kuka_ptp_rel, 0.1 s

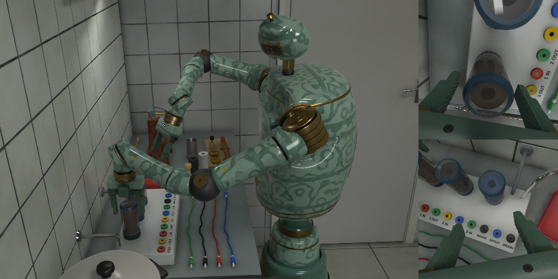R joints 110 39 -113 117 -129 65 -139, 495 -109 236, 43 22 -88, 48 -88 1, 70. L joints 66 9 -49 60 91 -126 -15, 584 118 143, 1 -1 -100, -100 9 -1, 78. Torso joints 367. Base. Camera 354 1298 896, -3 -92 -40, -100 4 -3

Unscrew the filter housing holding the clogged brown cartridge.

L: PTP_REL {A1 -0.32, A2 -0.03, A3 -0.06, A4 -0.21, A5 -0.61, A6 0.70, A7 -0.55}
